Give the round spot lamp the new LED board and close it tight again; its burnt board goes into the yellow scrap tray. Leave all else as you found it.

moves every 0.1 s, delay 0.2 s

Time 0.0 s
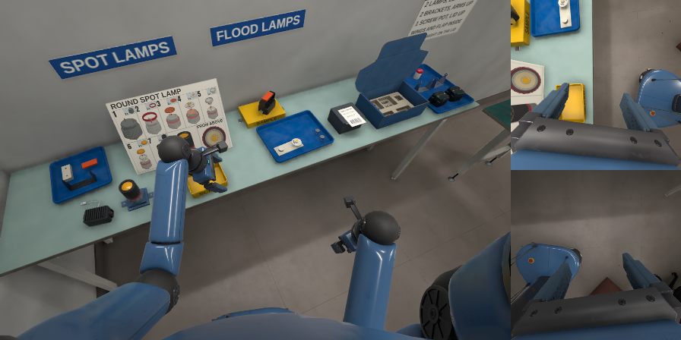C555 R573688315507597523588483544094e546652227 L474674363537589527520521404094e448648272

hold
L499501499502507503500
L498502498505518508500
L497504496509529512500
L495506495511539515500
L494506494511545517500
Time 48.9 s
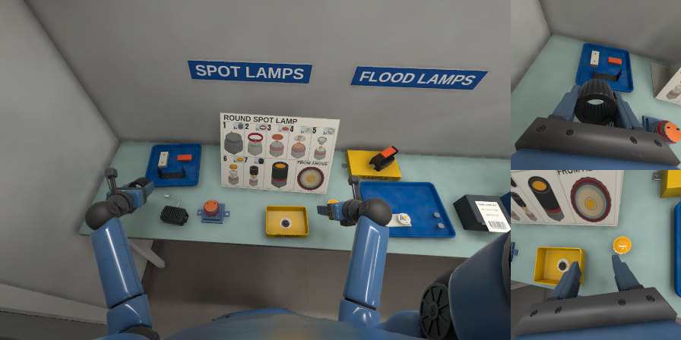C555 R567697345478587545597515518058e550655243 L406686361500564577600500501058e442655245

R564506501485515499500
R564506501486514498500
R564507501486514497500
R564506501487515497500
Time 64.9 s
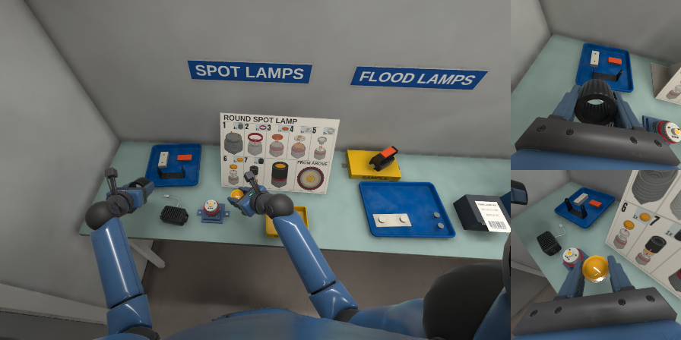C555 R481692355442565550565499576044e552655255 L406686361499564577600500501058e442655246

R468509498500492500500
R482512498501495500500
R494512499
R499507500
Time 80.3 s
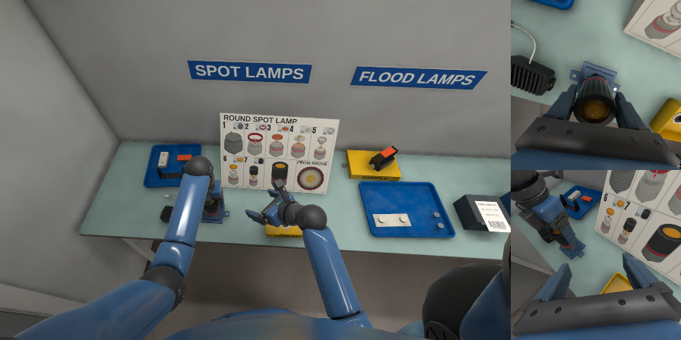C555 R505688346445564553570500572094e557654237 L462707353500600500600500509068e451647274

L500500500500450500500
L500500500500442500500
L500500500500441500500
L500500500500441500500
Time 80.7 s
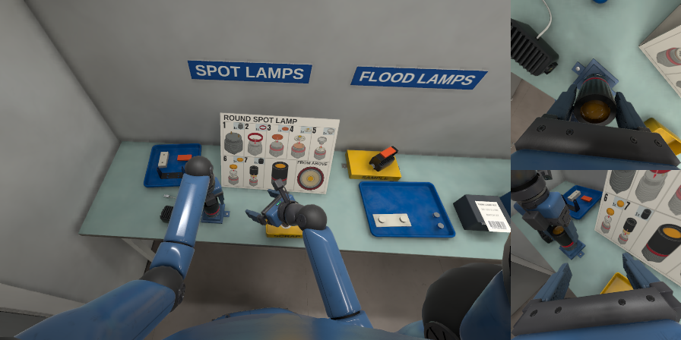C555 R505688346445564553570500572094e557654237 L462707353501600500584500554068e451647274

L500499500500441500500
L500499500500441500500
L500500499500441500500
L500500499500441500500
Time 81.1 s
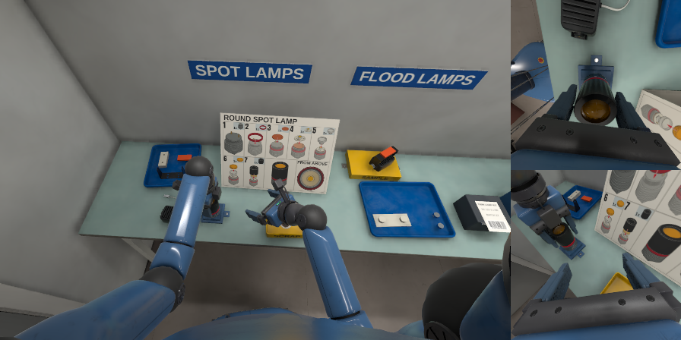C555 R505688346445564553570500572094e557654237 L462707353500600500510500599068e451648273

L500500500500441500500
L500500500500441500500
L500499500500441500500
L500499500500441500500
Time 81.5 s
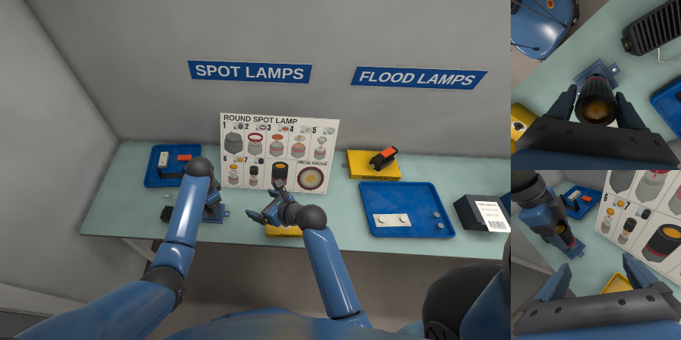C555 R505688346445564553570500572094e557654237 L462707353500600500428499570068e451648273

L500500500500441500500
L499500499500441500500
L499500499500440500500
L500500500500441500500
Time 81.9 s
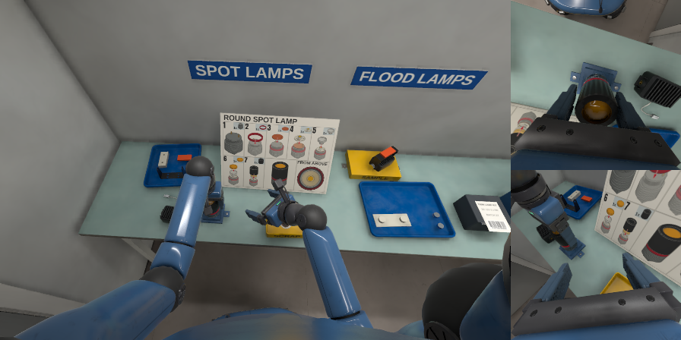C555 R505688346445564553570500572094e557654237 L462707353499600500401499488068e451647273

L500499500500441500500
L500499500500441500500
L500500500500444500460
L500500500500461500460
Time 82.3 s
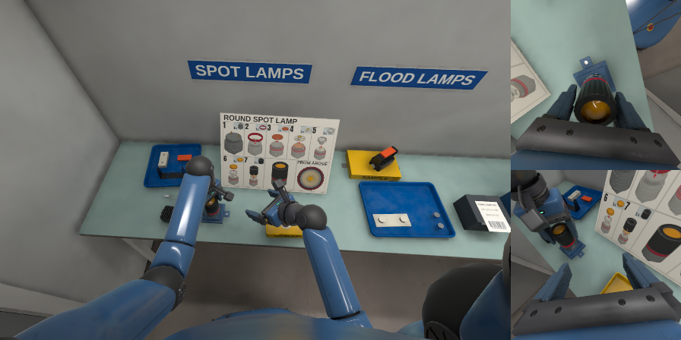C555 R505688346445564553570500572094e557654237 L462707353499600499448499414068e451647274

L500500499501480500460
L500500499501492500500
L500500500500498500460
L500500500500500500490
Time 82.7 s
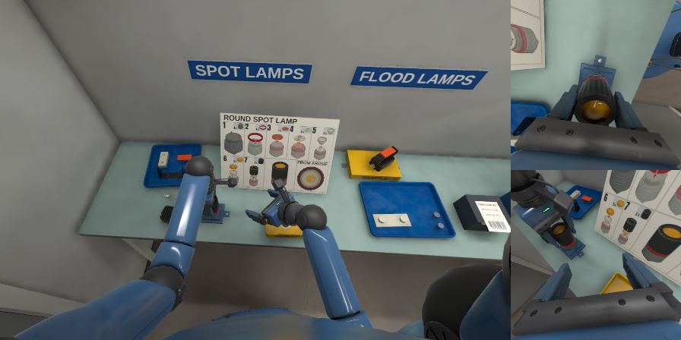C555 R505688346445564553570500572094e557654237 L462707352500600500495500400058e451647274

L500500500500504500490
L500500500500525500490
L500500500500547500500
L500500500500557500500
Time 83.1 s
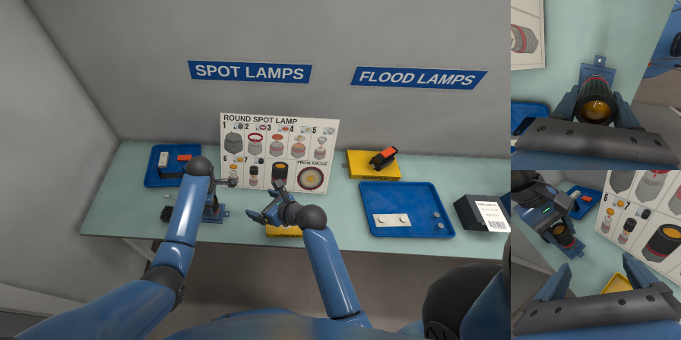C555 R505688346445564553570500572094e557654237 L462707353500600500489500401058e451647274

L500500500500559500500
L500500500500559500500
L500500500500559500500
L501500500500559500500
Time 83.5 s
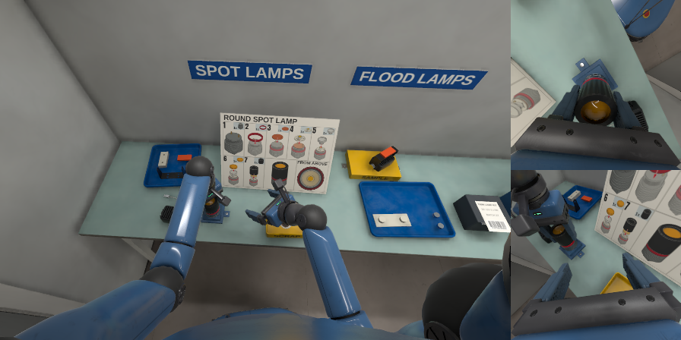C555 R505688346445564553570500572094e557654237 L462707353499600500418499443058e451647274

L501500500499559500500
L501500499499559500500
L500500499500559499500
L500500499500559500500
